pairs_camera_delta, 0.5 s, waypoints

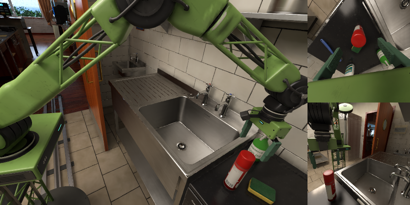R 377 162 546, -7 85 52, -12 -52 84, 104. Base. Camera 622, 7 -85 -52

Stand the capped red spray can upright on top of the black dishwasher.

done
